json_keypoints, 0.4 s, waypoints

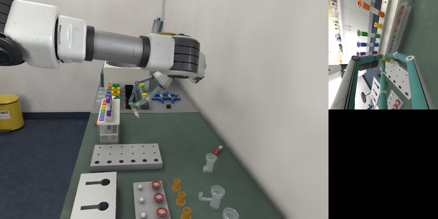R 404 -485 181, -4 76 -65, -30 -63 -72, 9, tips 0 -7 198, 11 6 199, -11 6 199. Base. Camera -460 -444 541, 89 -19 -40, -18 -98 8
{"arm": {"points": [408.5, -576.3, 258.7, 407.9, -476.4, 190.8, 399.3, -494.4, 170.4], "thumb": [0.0, -7.2, 197.8], "index": [10.8, 5.9, 198.8], "middle": [-11.1, 5.7, 199.2]}, "base": [0.0, 0.0, 0.000]}

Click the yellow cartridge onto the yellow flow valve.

{"arm": {"points": [475.6, -528.3, 273.9, 474.8, -410.1, 251.0, 473.3, -415.5, 231.8], "thumb": [0.0, 1.8, 194.5], "index": [-6.3, -2.0, 191.9], "middle": [7.4, -1.9, 191.7]}, "base": [0.0, -0.1, 0.000]}
